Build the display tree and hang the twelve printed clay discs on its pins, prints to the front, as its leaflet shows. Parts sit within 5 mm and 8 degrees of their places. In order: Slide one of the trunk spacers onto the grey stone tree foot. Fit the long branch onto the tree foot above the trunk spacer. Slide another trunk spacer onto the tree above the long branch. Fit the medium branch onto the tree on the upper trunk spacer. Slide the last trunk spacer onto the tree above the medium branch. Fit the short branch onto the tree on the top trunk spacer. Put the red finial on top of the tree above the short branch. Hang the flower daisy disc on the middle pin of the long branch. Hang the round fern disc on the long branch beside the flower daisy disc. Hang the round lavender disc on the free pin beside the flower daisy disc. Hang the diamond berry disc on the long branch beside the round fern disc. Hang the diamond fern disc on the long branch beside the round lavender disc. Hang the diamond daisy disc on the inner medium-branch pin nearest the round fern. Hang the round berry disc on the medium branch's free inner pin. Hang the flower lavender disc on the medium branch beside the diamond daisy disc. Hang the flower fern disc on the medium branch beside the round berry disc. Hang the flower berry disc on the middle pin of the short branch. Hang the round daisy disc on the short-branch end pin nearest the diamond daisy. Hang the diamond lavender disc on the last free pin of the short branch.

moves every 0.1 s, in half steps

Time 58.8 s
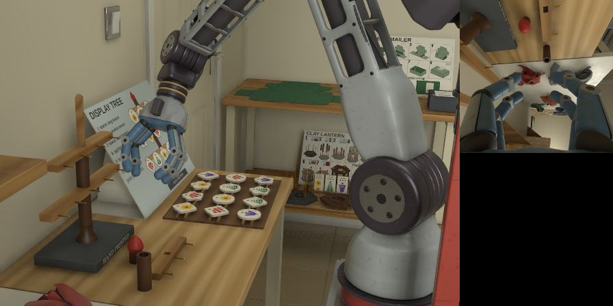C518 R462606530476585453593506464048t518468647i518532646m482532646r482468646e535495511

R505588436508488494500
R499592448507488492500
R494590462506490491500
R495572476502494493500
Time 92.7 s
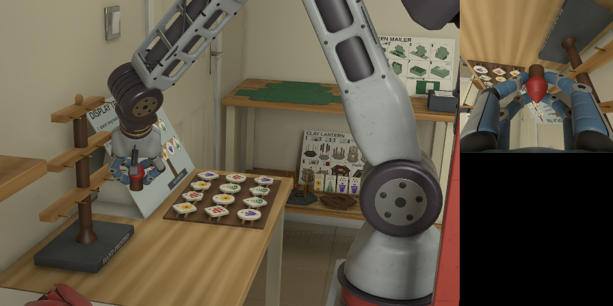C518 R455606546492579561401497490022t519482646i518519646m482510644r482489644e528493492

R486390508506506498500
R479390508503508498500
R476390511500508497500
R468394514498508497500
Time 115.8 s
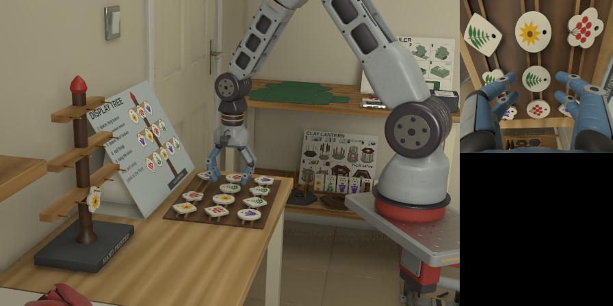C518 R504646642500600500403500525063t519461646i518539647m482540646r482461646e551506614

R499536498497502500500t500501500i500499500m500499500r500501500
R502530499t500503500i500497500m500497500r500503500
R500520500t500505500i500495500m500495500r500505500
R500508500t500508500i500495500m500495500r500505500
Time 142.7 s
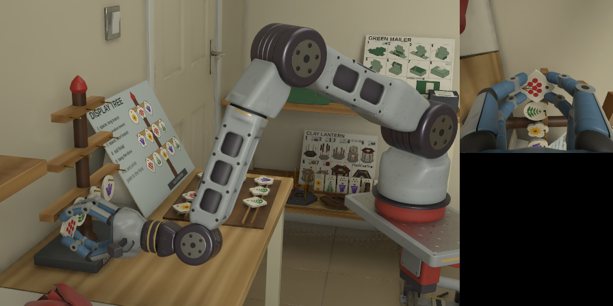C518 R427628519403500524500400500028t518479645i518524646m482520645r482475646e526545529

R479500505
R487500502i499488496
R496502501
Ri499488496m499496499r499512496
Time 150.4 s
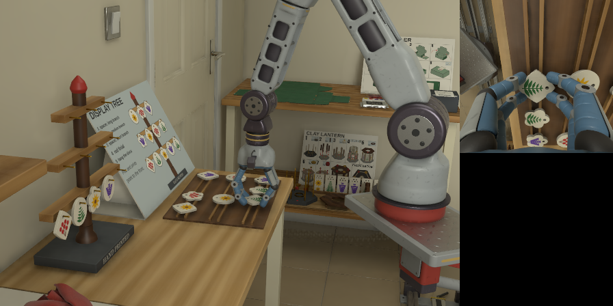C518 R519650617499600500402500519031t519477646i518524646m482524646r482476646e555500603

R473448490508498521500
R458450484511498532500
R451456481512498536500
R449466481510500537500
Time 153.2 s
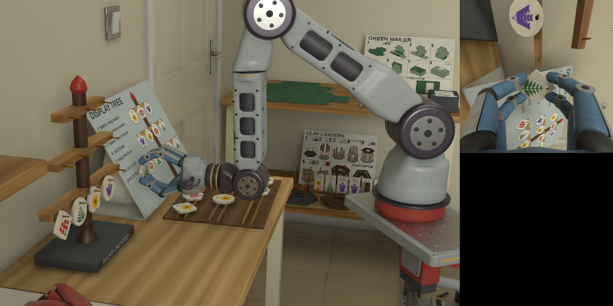C518 R454625594403500524500400500029t519479645i518524646m482522646r482476646e520530580

hold
hold
Ri501489497m501493498r501511497
hold
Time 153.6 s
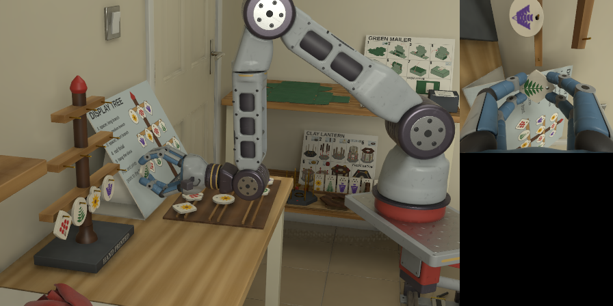C518 R454625594403500524500400500030t519478646i518524646m482523646r482476646e520530580

hold
R490506487
R483510473
R475512463
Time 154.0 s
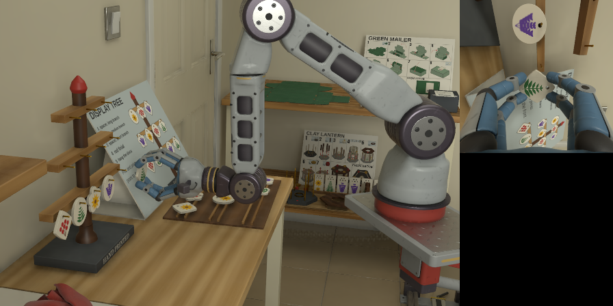C518 R451626591403500524500400500031t519477646i518524646m482524646r482476646e519531577

R474510465503500500500i501489497m501490497r501511497
R470510473
R471508484
R472504496
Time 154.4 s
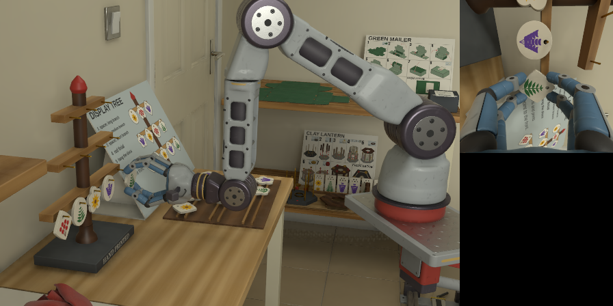C518 R446628586403500524500400499031t519477646i518524646m482524646r482476646e518534573

R474502502
R478500507
R479498505
R485500503
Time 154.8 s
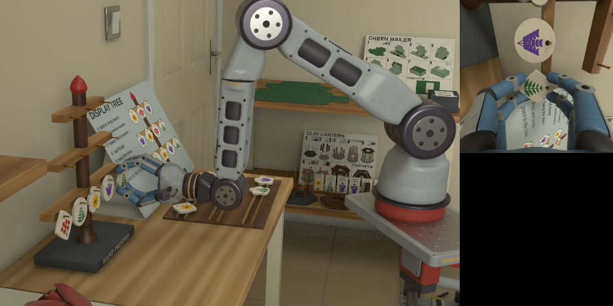C518 R441628587403500524500400499031t519477646i518524646m482524646r482476646e517534574

hold
hold
hold
hold
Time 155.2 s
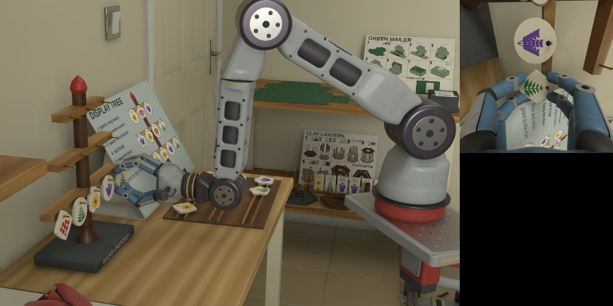C518 R441628587403500524500400499031t519477646i518524646m482524646r482476646e517535574

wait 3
Rt500504499i501494499m501494499r501505499
Rt500499500i500499500m500499500r500501500
Ri500501500m500501500r500499500
hold
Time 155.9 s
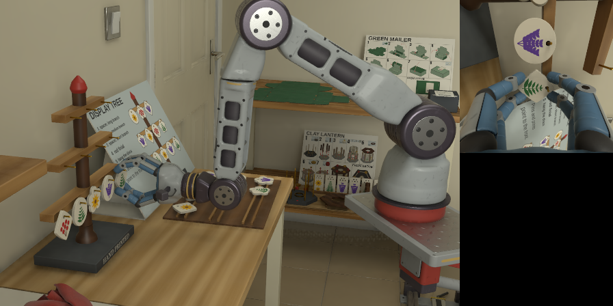C518 R441628587403500523500400499034t519475646i518525646m482526646r482474646e517535574

Rt499500500i500501500m500501500r500500499
Rt500499500i500501500r500499500
Rt500495500i500505500m500504500r500495500
Rt500492500i500508500m500507500r500493500
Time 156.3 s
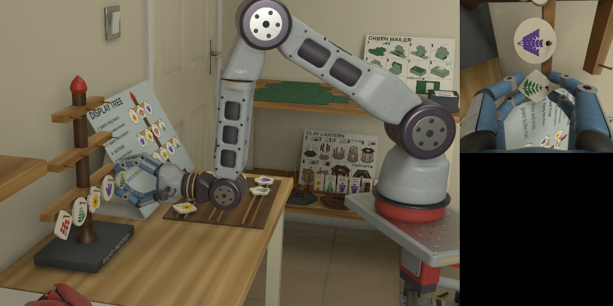C518 R441628587403500523500400499041t519472646i518529646m482529646r482471646e517535574

Ri500506500r500494500
Ri500503500m500503500r500497500
R510500497t500498500i500502500m500502500r500498500
R530500493t500497500i500503500m500503500r500497500
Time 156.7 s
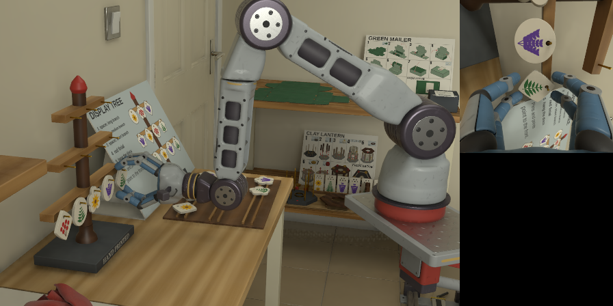C518 R442628587403500524500400499051t519466646i518533646m482533646r482466646e517534574

R544500492498498494500
R546502498495498479500
R541502505491498467500
R533502508488498464500
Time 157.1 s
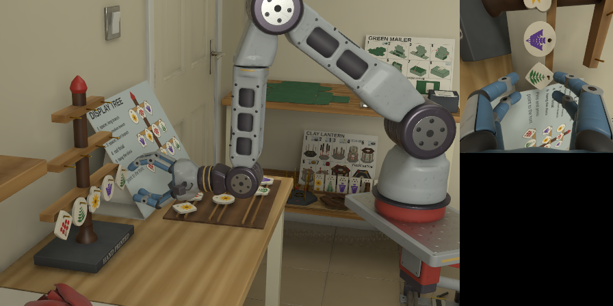C518 R451629587404516522485401503055t519464646i518535646m482536646r482464646e522527574

R528502511485498463500
R528502514485498463500
R529502516487498462500
R527502520487498462500
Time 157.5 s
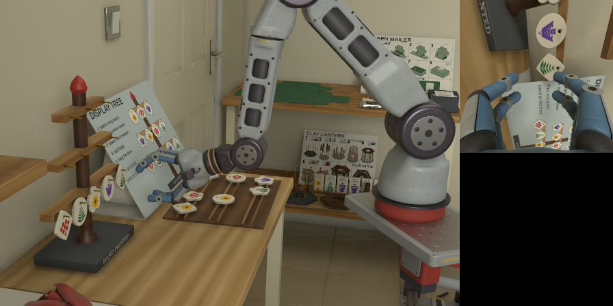C518 R457630589411541518461409512055t519464646i518536646m482536646r482464646e534514578

R527502520486500461500
R527504523486500461500
R525506521489500461500
R523508525489500461500
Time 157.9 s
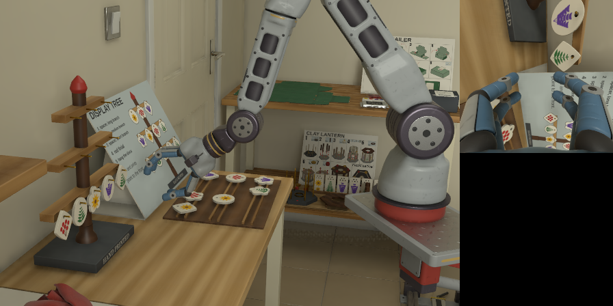C518 R463632593425564513438424520055t519464646i518536646m482536646r482464646e545504584

R522508523489500461500
R523510525490500460500
R521510525490500460500
R519512523493498460500
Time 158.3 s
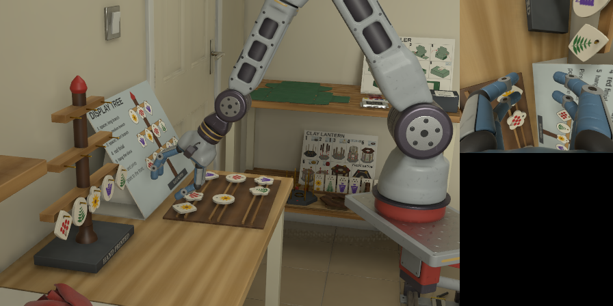C518 R468634598445583508420445524055t519464646i518536646m482536646r482464646e550501588

R519514523493498460500
R518516521493498460500
R514518522493500460500
R513518520495498459500
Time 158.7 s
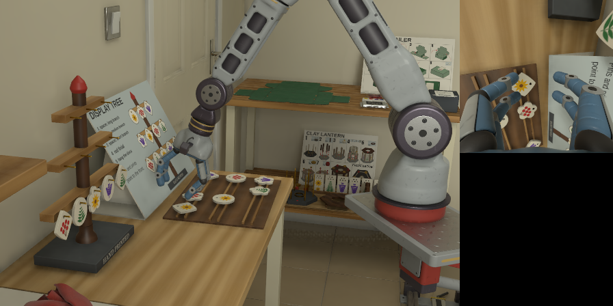C518 R472638602469595503408469525055t519464646i518536646m482536646r482464646e549502591

R511522519497498460500
R512524516497498460500
R510528513497498465500
R508528511497498472500
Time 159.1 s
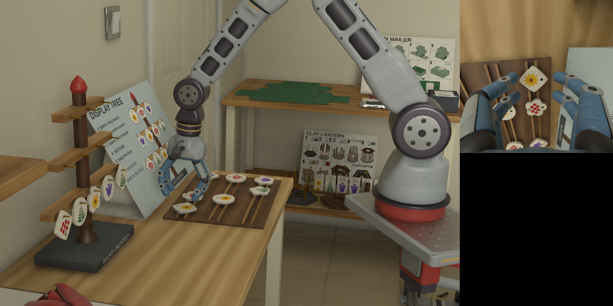C518 R475643605494600500403495524055t519464646i518536646m482536646r482464646e541508594

R505524506500500483500
R502514503500500493500
hold
R500500500500500500500
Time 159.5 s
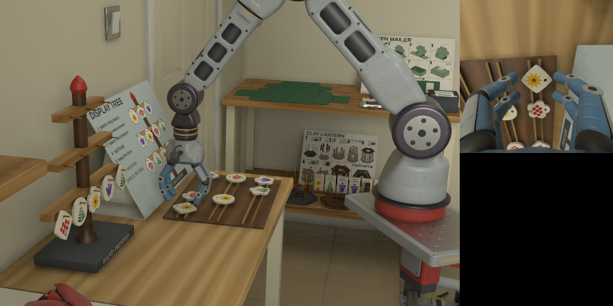C518 R475645606500600500403500524055t519464646i518536646m482536646r482464646e537511595

hold
hold
hold
R500514500i500499500m500499500r500501500
R500528500t500504500i500494500m500494500r500506500
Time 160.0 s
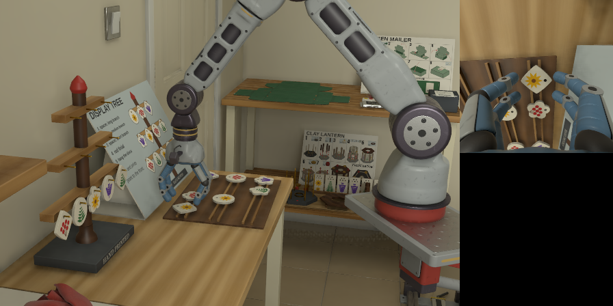C518 R475646606500600500403500524055t519464646i518535646m482536646r482464646e537512595

R500536500t500501500i500499500m500499500r500501500
R500532500t500504500i500497500m500497500r500503500
R500520500t500506500i500495500m500495500r500505500
Rt500509500i500491500m500491500r500509500
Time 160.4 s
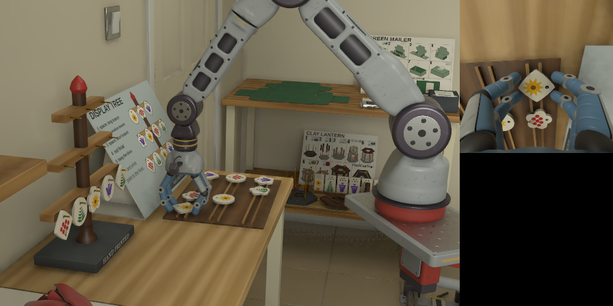C518 R475652606500600500403500524046t519469646i518531646m482532646r482468646e533515595

Rt500501500i500497500m500497500r500502500
R500500500t500504499i500492498m500492498r500507498
Rt500502500i500498500m500498500r500502500
Rt500504501i500500501m500497501r500500501
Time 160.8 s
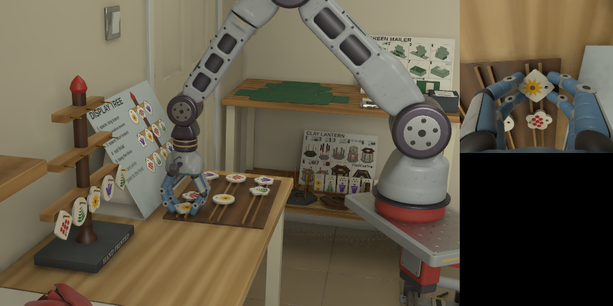C518 R475652606500600500403500524036t519474646i518525646m482525646r482474646e533515595

Rt500501500i500497500m500498500r500503500
Rt500504499i500491498m500491498r500508498
Rt500507497i500486495m500487495r500514496
R500490500i500487496m500488496r500512496
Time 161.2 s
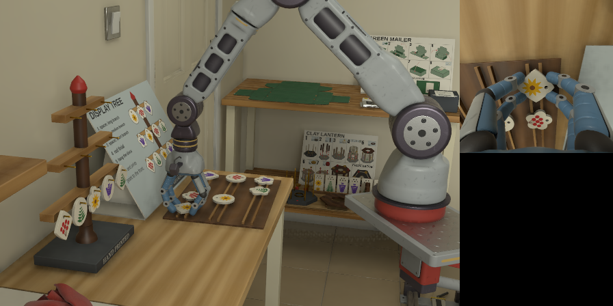C518 R475652606500600500403500524033t519475646i518523646m482523646r482475646e533515595

R499472498500500503500i500489497r500512497
R496454491498500511500t499507498m500490497
R491444477499502523500
R487442465499502533500
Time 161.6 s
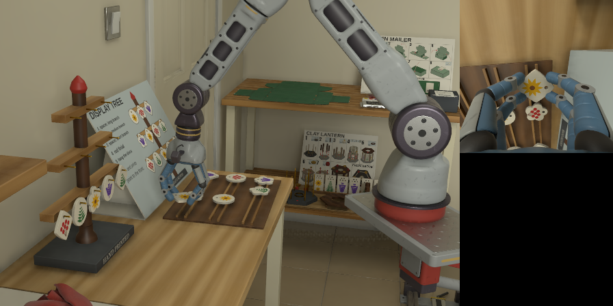C518 R474643603489599500404490525033t519475646i518523646m482523646r482475646e539509594

R486448461501502539500
R485456459501502539500
R484460455501500542500
R484462452503500540500
